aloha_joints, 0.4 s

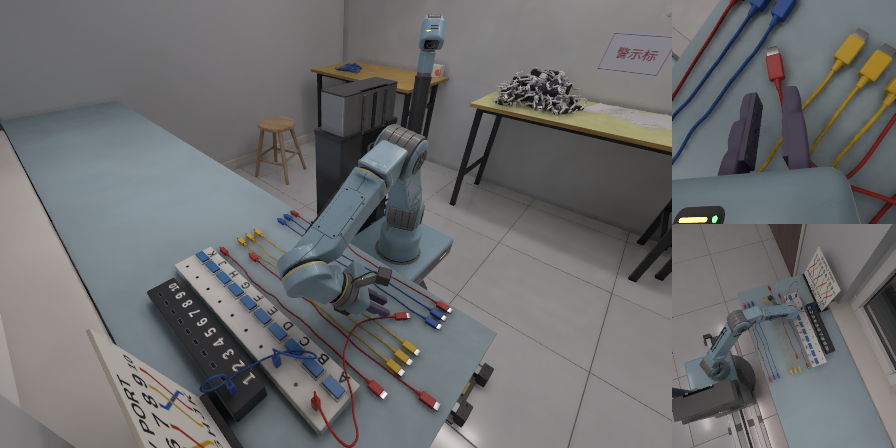R joints 67 34 -17 87 3 126 -3, 281 -430 42, 55 58 -60, 72 -69 -1, 19. Torso joints 176. Base. Camera 478 -782 555, -55 58 -60, 72 70 2
[1.166, 0.597, -0.303, 1.513, 0.052, 2.196, -0.059, 0.26, 0.176, 0.000, 0.000, 0.000]

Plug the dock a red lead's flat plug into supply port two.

[1.169, 0.615, -0.281, 1.499, 0.023, 2.205, -0.085, 0.26, 0.176, 0.000, 0.000, 0.000]
